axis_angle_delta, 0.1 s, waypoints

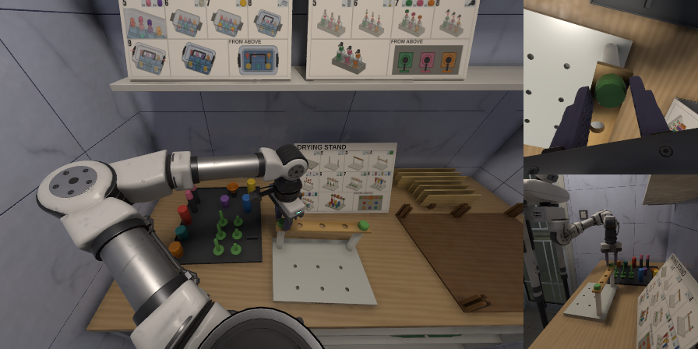R 583 -68 173, 0 0 -100, 89 45 0, 37. Base. Camera 255 -1 638, 76 -1 -65, -1 -100 0

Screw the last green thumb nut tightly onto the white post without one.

position: -0.1 0.0 0.0; rotation: 0.00 0.00 1.00 39.4
base: -0.1 0.0 0.0
